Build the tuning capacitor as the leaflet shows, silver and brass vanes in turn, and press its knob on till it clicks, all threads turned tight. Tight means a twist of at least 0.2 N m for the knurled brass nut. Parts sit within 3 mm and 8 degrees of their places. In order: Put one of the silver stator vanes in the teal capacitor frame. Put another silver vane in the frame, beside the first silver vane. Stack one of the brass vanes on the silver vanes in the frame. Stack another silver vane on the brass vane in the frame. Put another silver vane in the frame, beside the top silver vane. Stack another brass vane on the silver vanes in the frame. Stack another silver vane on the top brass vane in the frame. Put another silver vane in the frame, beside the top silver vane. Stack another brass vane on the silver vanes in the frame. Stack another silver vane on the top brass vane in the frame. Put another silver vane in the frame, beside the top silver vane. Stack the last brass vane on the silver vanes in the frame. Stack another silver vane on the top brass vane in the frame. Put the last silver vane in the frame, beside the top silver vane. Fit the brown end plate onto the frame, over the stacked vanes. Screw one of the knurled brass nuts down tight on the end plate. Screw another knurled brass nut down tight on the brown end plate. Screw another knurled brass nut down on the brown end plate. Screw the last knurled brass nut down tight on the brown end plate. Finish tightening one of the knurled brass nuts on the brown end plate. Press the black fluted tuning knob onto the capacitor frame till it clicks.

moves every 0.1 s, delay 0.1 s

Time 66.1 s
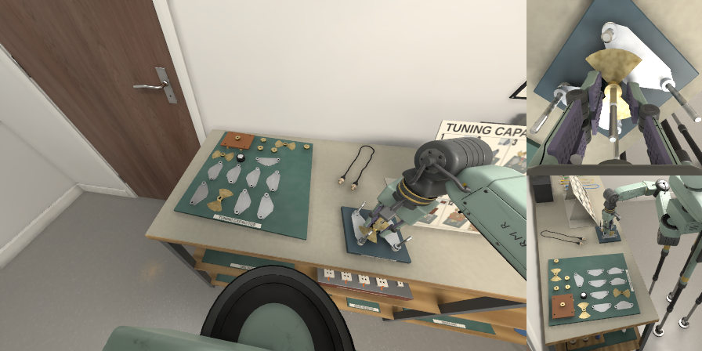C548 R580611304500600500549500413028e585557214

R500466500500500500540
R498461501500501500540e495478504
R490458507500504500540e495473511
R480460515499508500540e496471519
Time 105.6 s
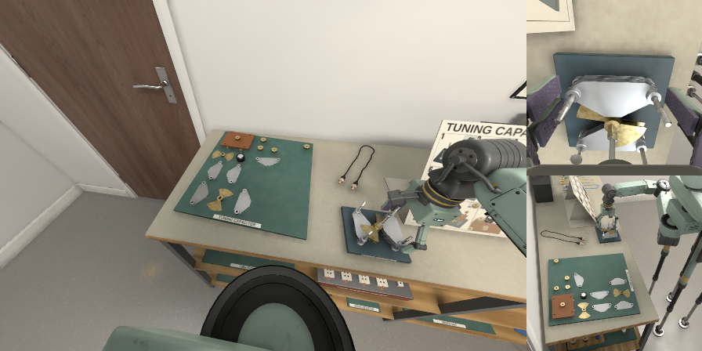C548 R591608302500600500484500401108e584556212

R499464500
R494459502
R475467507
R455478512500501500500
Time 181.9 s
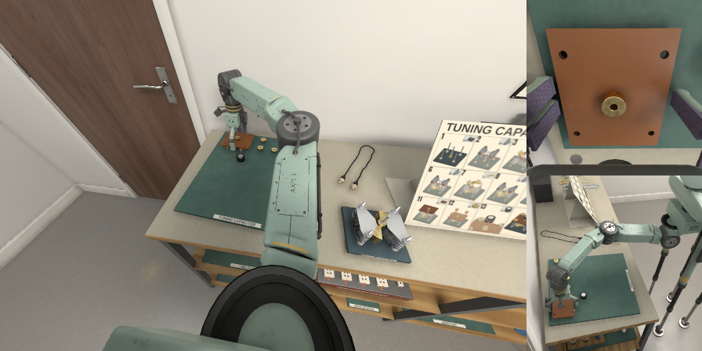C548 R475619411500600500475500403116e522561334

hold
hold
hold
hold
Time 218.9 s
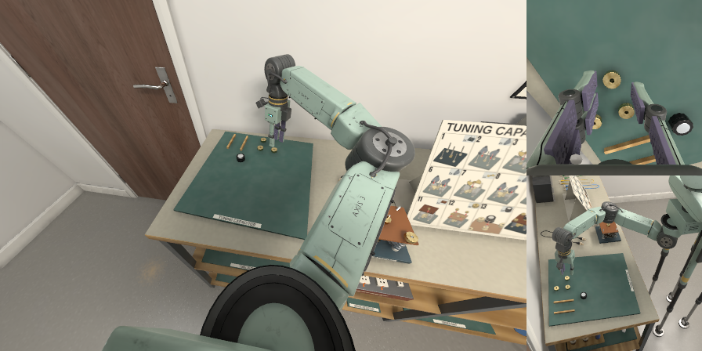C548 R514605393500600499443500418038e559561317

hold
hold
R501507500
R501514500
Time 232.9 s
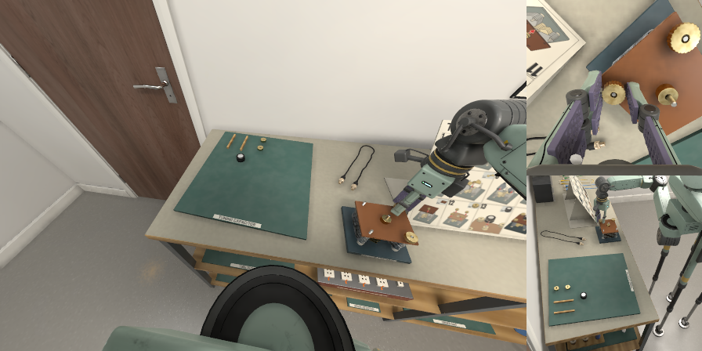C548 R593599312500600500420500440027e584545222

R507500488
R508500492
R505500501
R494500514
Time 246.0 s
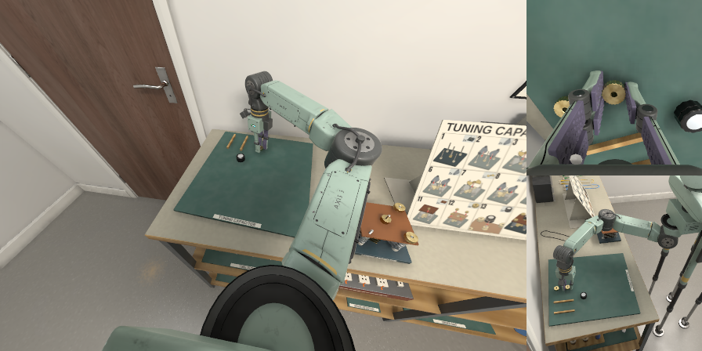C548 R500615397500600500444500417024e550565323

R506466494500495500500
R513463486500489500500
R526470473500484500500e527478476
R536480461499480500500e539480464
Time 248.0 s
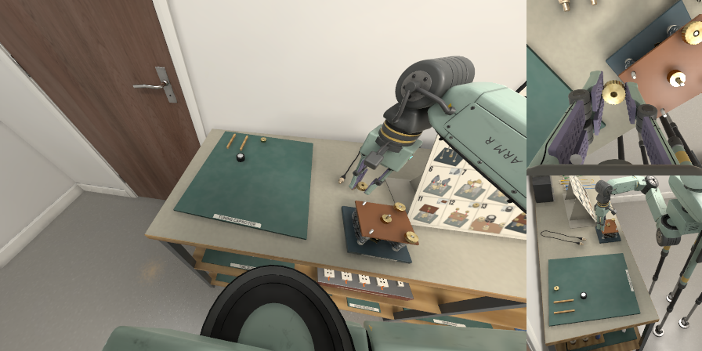C548 R569588319500600500566500425024e588549232

R506513493
R502510498
R500506500
hold
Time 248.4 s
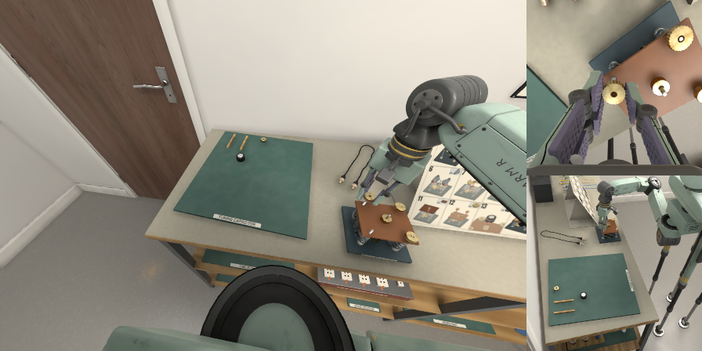C548 R572593316500600500567500426024e588552230

hold
hold
R501503500
R501505501
R500506501
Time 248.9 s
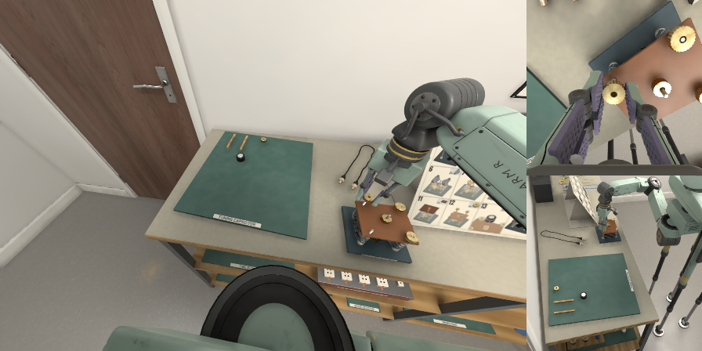C548 R572594316500600500567500426024e588553230

R500506500
hold
hold
hold
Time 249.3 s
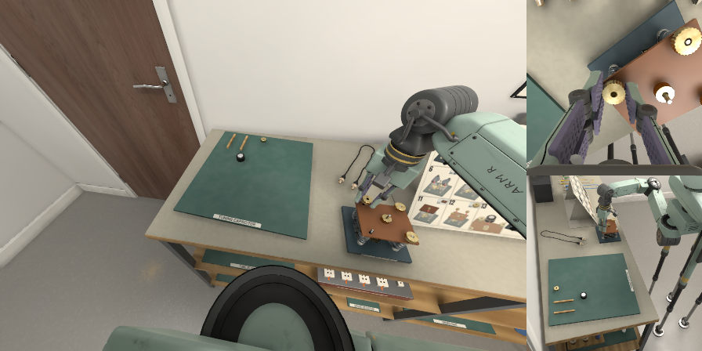C548 R572596316500600500567500426024e589553230

R500502500500501499508
R500504500500503499500
R500505500500509500500
R500504500500518500500
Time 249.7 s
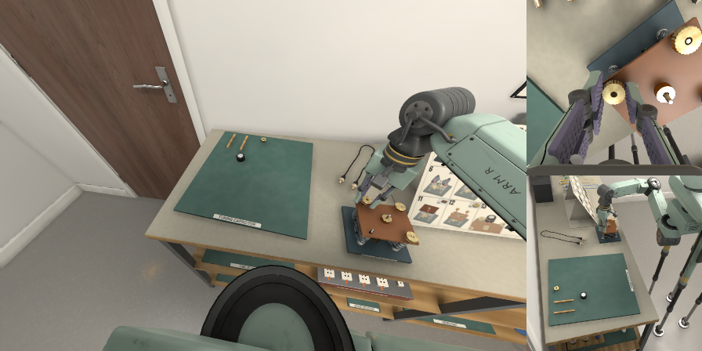C548 R572597316500600500564499423024e589553229

R500501500500533500500
R500500500500547500500
R500500500500553500500e491476494
R500500500500551500500e493483496
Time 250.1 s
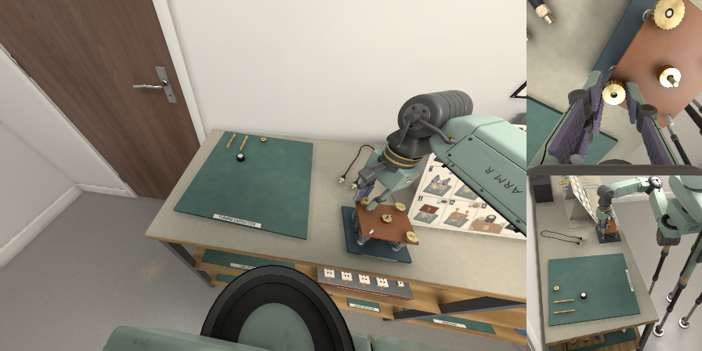C548 R572598316500600500514500401024e586546228

R500500500500532500500
hold
hold
hold
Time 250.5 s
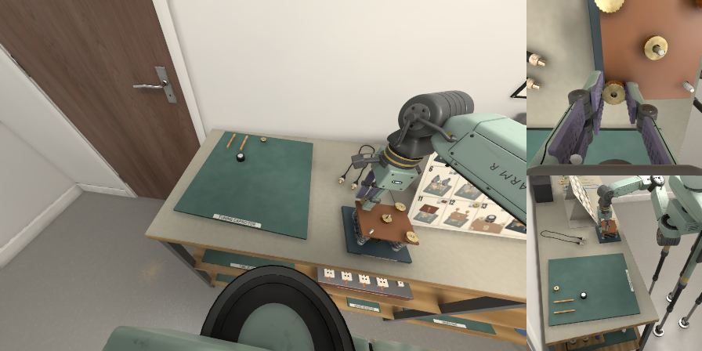C548 R572598316500600500476500403024e585544227

R500500499500500500510
R501500498
R507500496
R513500496
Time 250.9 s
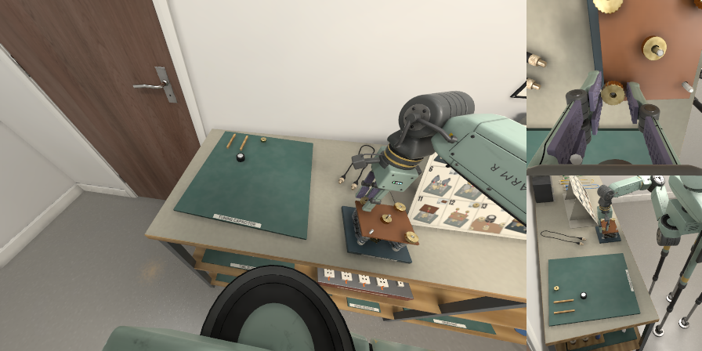C548 R572598316500600500476500403034e585544226

R510500500
R502500505500500500493
R487500508
R475500507
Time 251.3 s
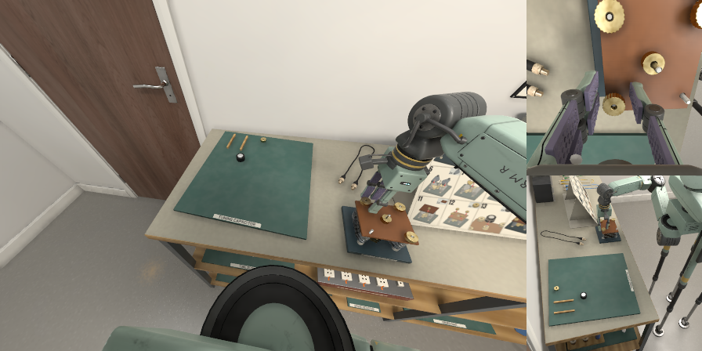C548 R575598316499600500476500403032e585545228

R479500502
R492500497
R513500493
R526500492
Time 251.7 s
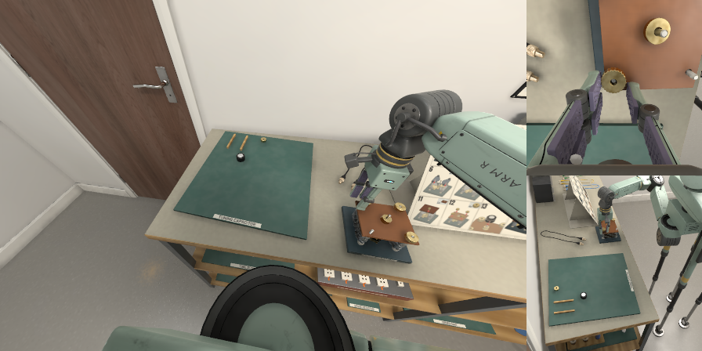C548 R569598316500600500476500403028e585544227

R521501496
R507501503
R488500507
R475499507
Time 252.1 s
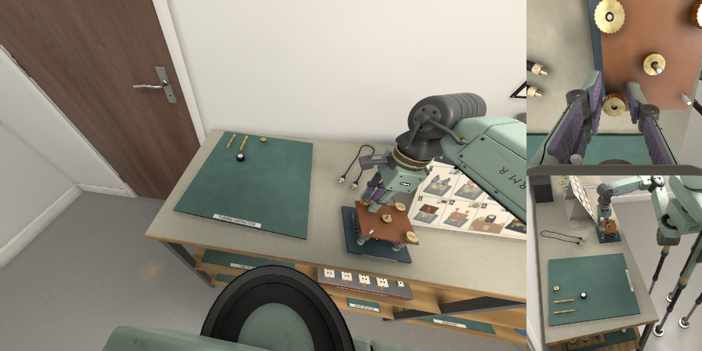C548 R575598316499600500476500403027e585546227

R479500503
R492500497
R512500492
R525500492500500500500
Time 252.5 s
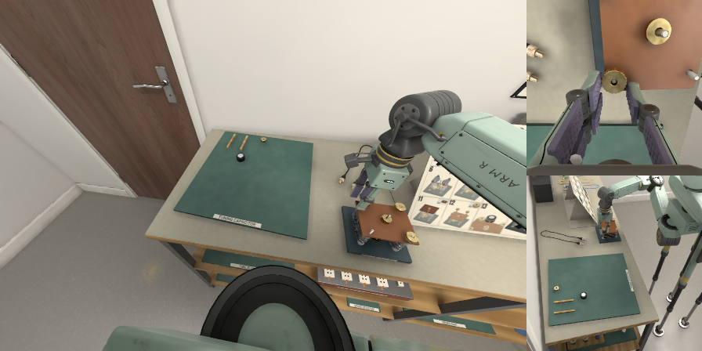C548 R569598317500600500476500403028e585545227

R522500496
R508500502
R488500507
R475500508
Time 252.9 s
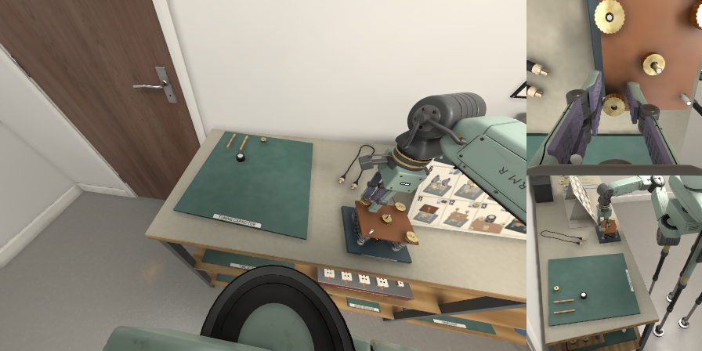C548 R575598316500600500476500403028e586545228

R479500503
R493500497
R512500492
R525500492
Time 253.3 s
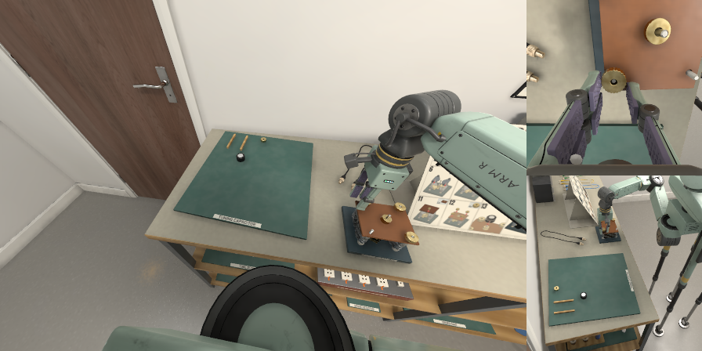C548 R569598316500600500477500403028e585545227

R522500496
R508500503
R488500507
R475500507
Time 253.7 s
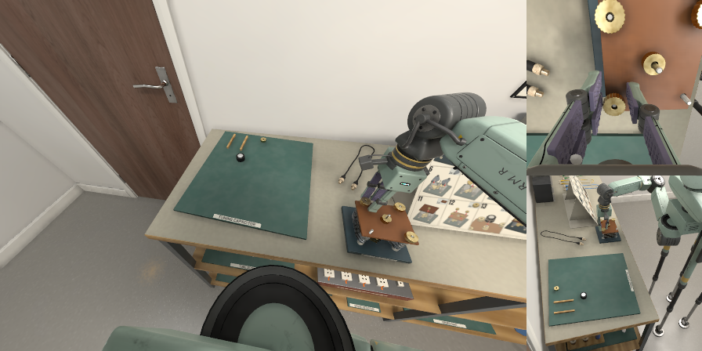C548 R575598316500600500476500403028e586546228

R479500503
R493500497
R513500492
R526500492
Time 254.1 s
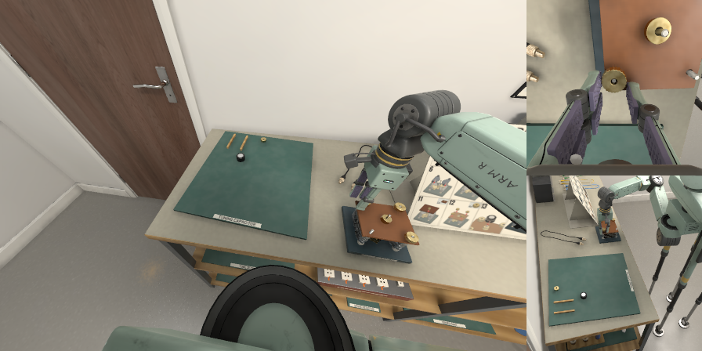C548 R569598317500600500477500403028e586546227

R521500496
R508500502
R488500507e500493509
R475500508e499490511
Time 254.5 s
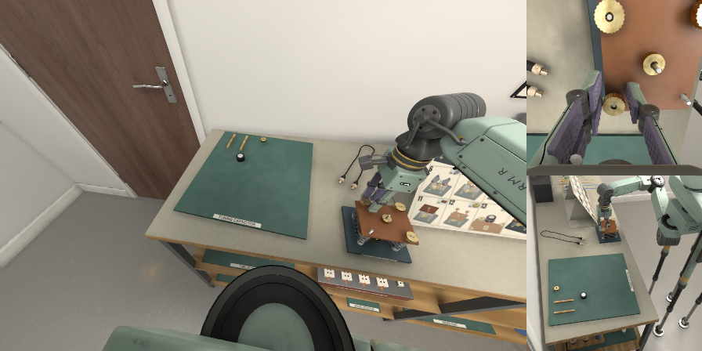C548 R575598316500600500476500403028e586546228

R479500503
R493500497
R512500493
R525500492
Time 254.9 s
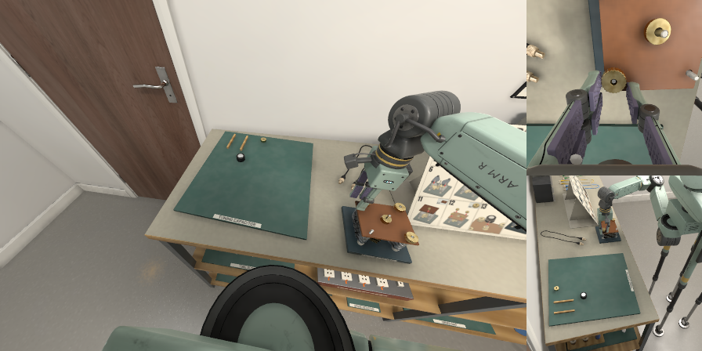C548 R569598317500600500477500403028e585545227

R521500496
R508500502
R488500507
R475500507
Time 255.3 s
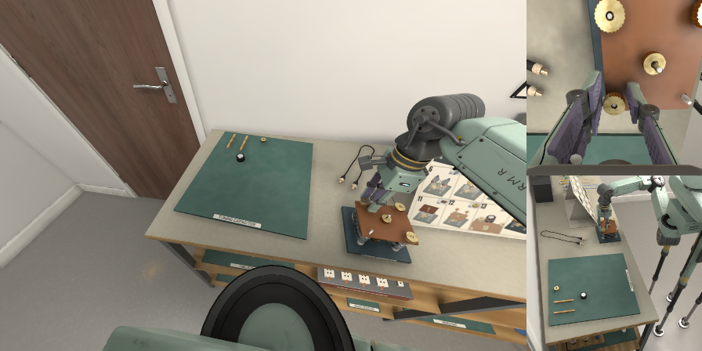C548 R574598316500600500476500403028e586546228

R480500503
R494500497
R513500493
R525500492
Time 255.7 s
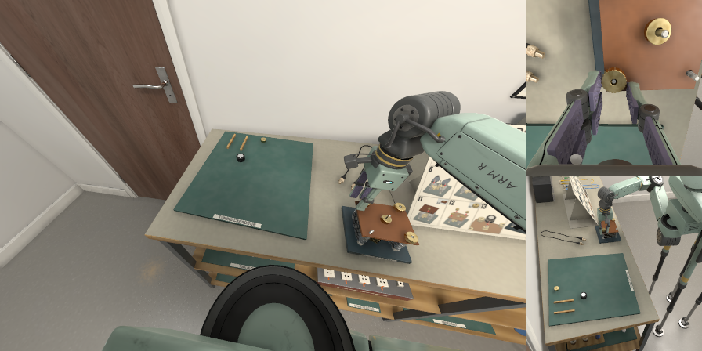C548 R569598316500600500477500403028e586545227

R521500496
R508500502
R487500507
R475500508
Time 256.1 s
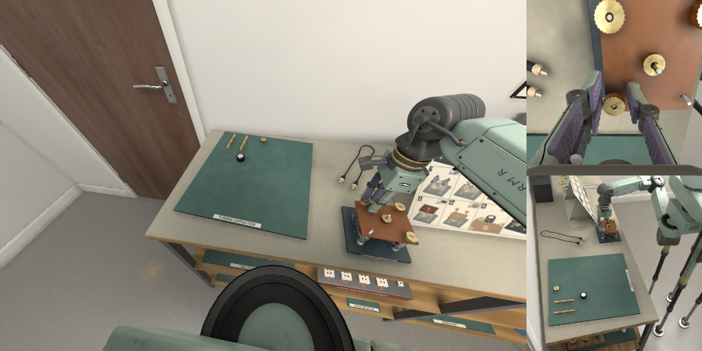C548 R575598316500600500476500403028e586546228

R480500503
R492500497
R506500495
R513500497
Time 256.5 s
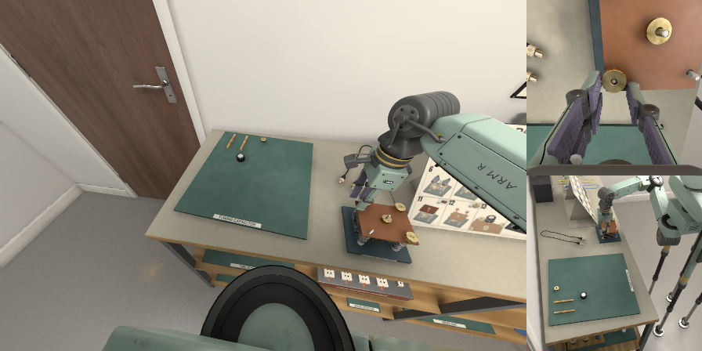C548 R568598317500600500477500403028e586546228

R511500498
hold
hold
hold
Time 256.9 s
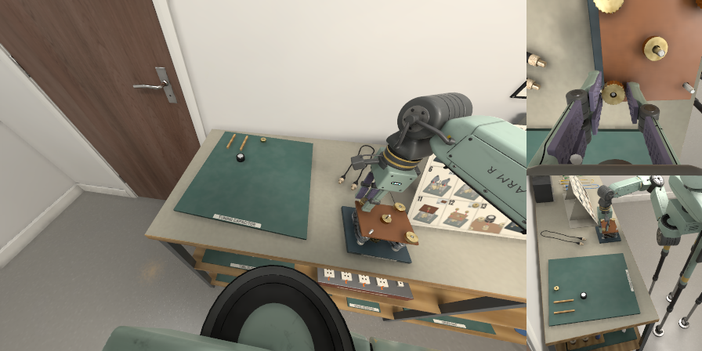C548 R572598316500600500476500403027e586546227

R508500497
R514500495
R511500498
R502500503
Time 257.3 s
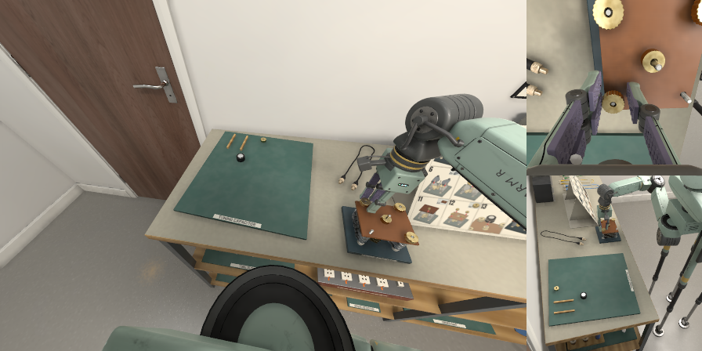C548 R575598315500600500476500403028e586547226

R487500508
R475500508e499491511
R478500503
R492500497
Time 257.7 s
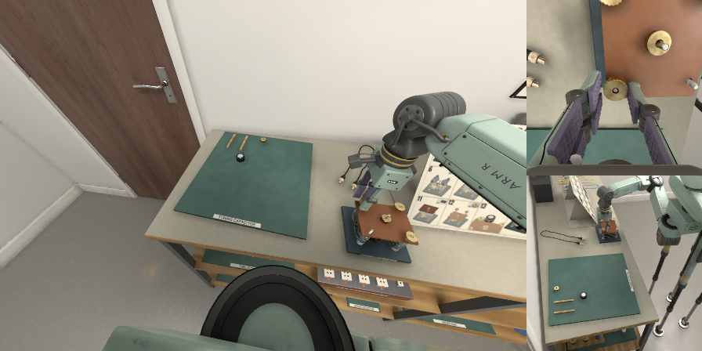C548 R569598317500600500476500403027e586545229

R512500493
R526500492
R522500496
R508500502
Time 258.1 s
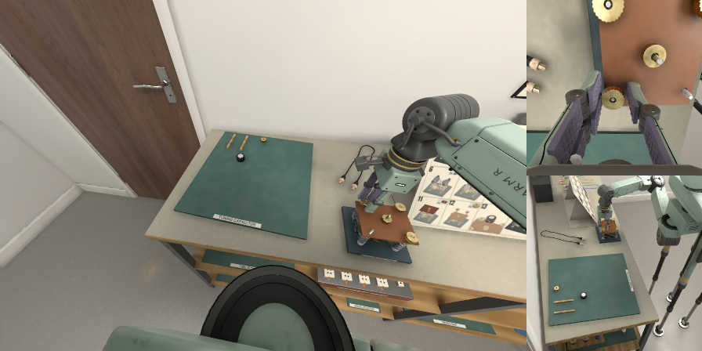C548 R575598315500600500476500403027e586547226

R487500507
R475500508
R479500503
R493500497
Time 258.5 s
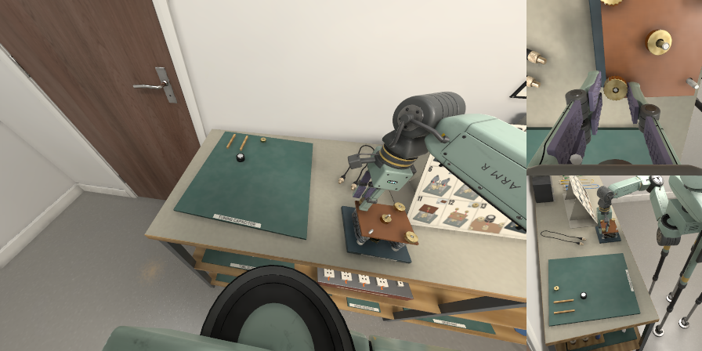C548 R568599317500600500476500403027e586545229

R513500493
R526500492
R521500496
R507500503
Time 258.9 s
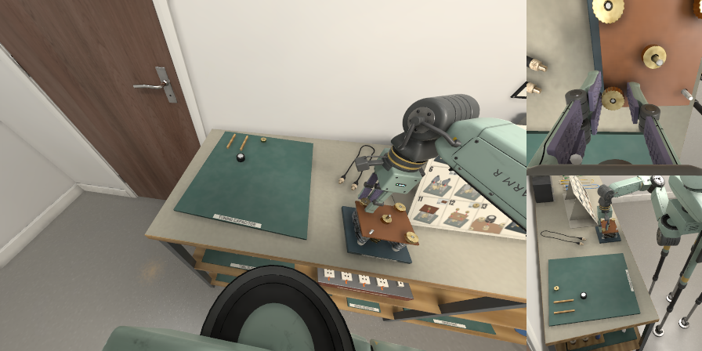C548 R575599315500600500476500403028e586547226

R487500507
R475500507
R479499503
R493499498
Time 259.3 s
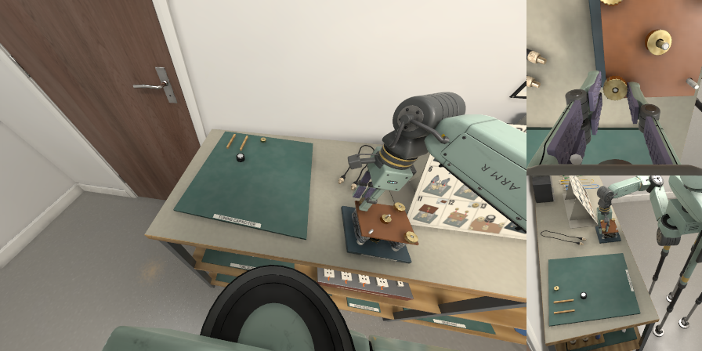C548 R568599317500600500476500403027e586546229

R512500493
R525501492
R521501496
R509500502
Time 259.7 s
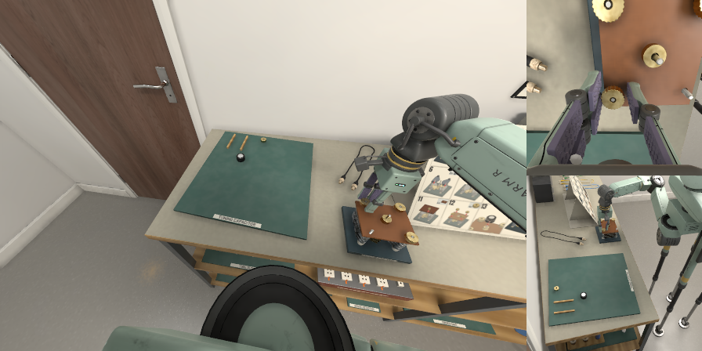C548 R575599315500600500476500403027e586548226

R495500504
R487500501
R489500500
hold
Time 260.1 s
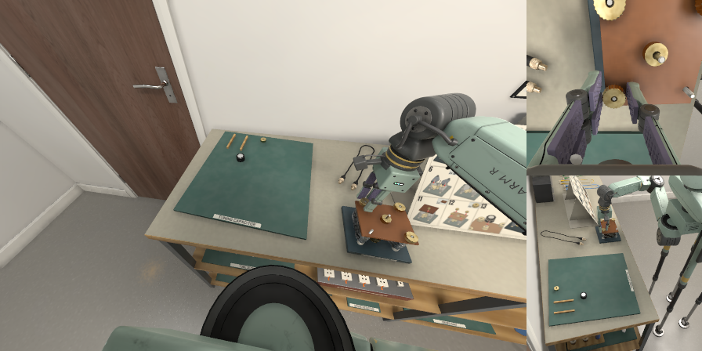C548 R572599316500600500476500403027e586547227

hold
R500500500
R500500500500500500485
hold
hold
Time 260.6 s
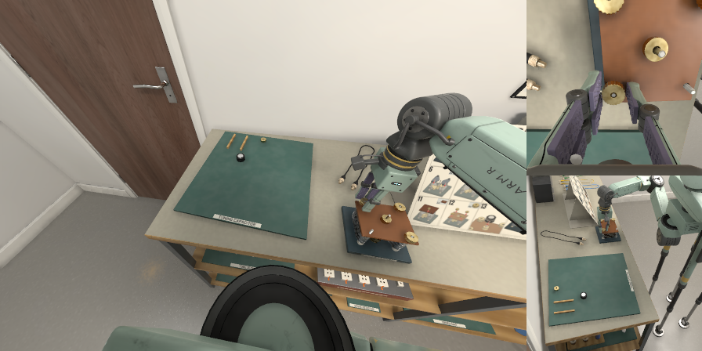C548 R572599316500600500476500403025e586547227

hold
hold
hold
hold
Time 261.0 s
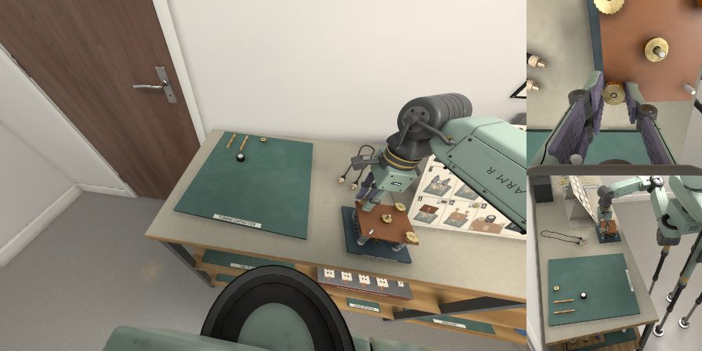C548 R572599316500600500476500403024e586547227

hold
R500500500500518500500
R500500500500536500500e498495499
R500500500500539500500e499498500
R500500500500537500500
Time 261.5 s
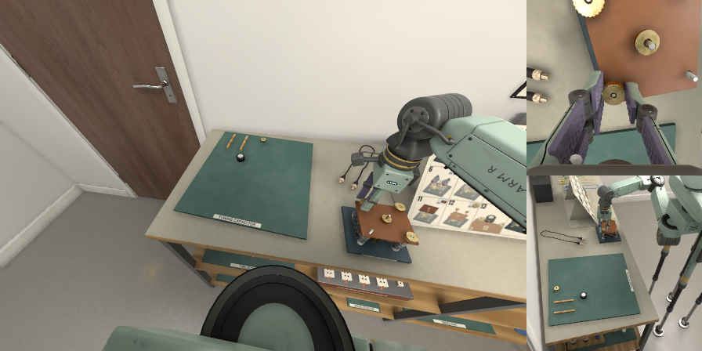C548 R572599316500600500445500416024e585545227

R500500500500534500500e501503501
R500500500500532500500
R500500501500529500500
R500500501500526500500e498494500
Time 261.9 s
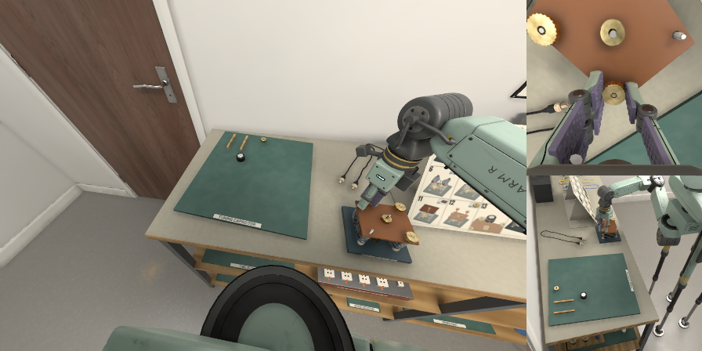C548 R571598316500600500412500453024e585544227

R501500501500523500500e503506501
R501500501500522500500e504508501
R501500501500520500500
R501500501500519500500
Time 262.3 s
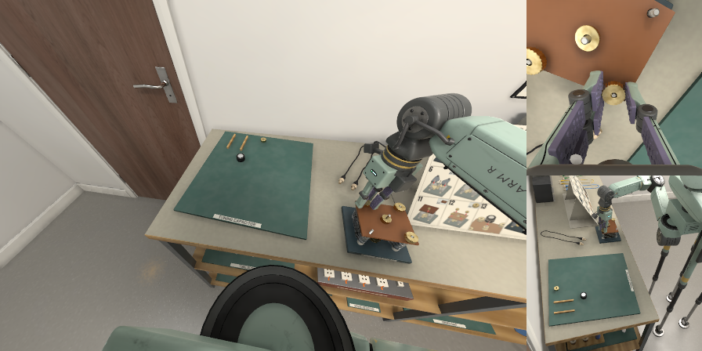C548 R571599316500600500401500486024e585545227

R501500501500518500500
R501500500500517500500e500501500
R501500500500513500500e503507500
R501500500500509500500e503507500
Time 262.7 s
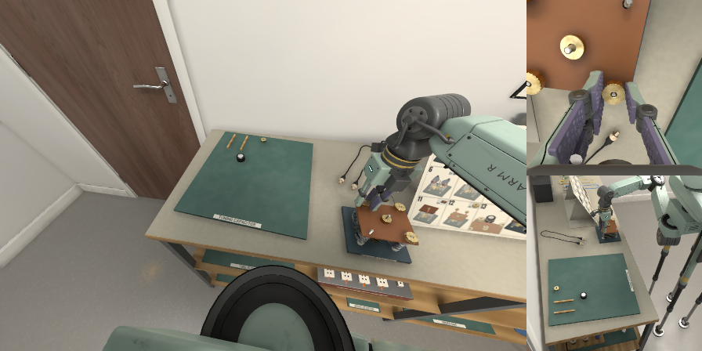C548 R571599316500600500401500511024e585545227

R501500500500507500500
R501500500500506500500e501502500
R501500499500506500500
R501500499500506499500
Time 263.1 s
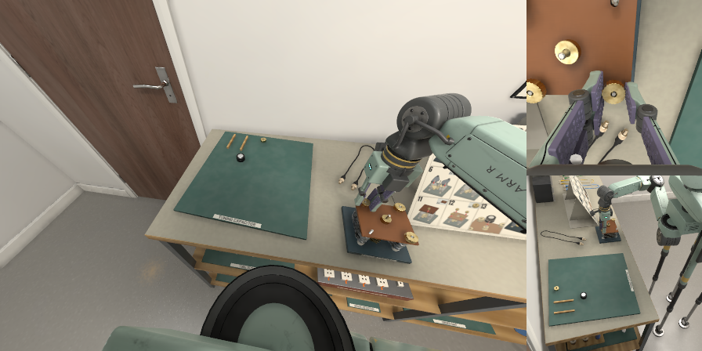C548 R571599316500600500402500520024e586546227

R501500499500507500500
R501499499500507500500
R501499499500506500500
R501499499500506500500
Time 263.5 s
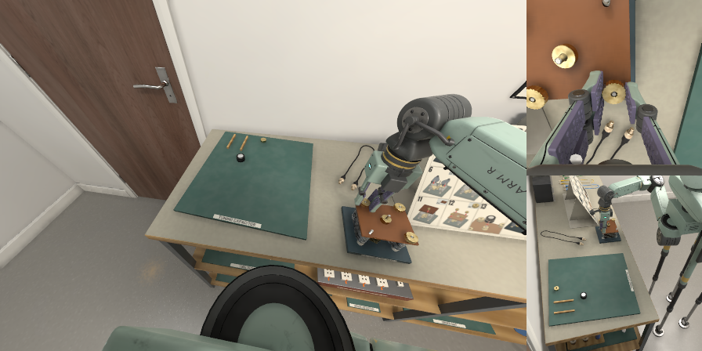C548 R572599316500600500404499529024e585545227

R501499499499506500500
R501499500499507499500
R501499500500511499500
R501499500500516500500e501503500
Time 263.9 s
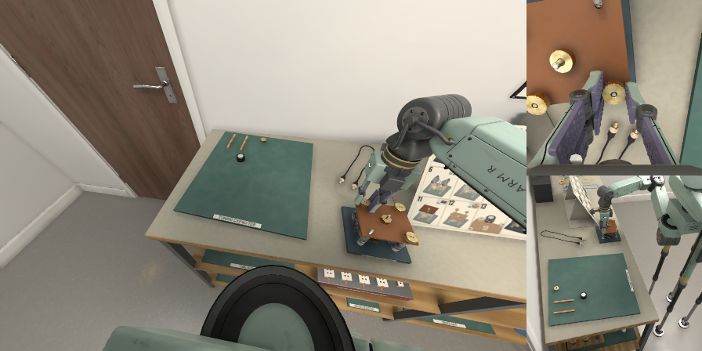C548 R571599316500600500407500538024e585544227

R501499499500518500500e503508501
R500500500500494500500e498495499
hold
hold
